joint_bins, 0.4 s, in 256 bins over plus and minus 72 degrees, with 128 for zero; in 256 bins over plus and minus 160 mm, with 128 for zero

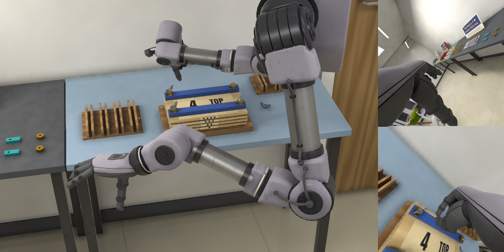R joints 5 8 88 -25 -95 69, 403 -415 162, -23 5 -97, 23 -97 -11, 0, tips 16 41 122, 21 55 123, 5 44 72, -11 40 63, -27 38 57. L joints -20 18 130 0 -50 0, 433 342 310, 41 22 -89, -91 21 -36, 96, tips 15 12 123, 26 -105 124, 5 -106 125, -16 -106 122, -40 -102 103. Torso joints 658. Base. Camera 5 1339 1264, 17 -79 -59, -98 -19 -3

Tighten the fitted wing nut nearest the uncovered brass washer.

118 137 142 156 131 61 17 128 123 129 128 131 129 128 128 130 128 128 129 128 128 130 128 128 128 128 128 128 255 128 128 128 128 128 128 128 128 128 128 128 128 128 128 128 128 128 128 128
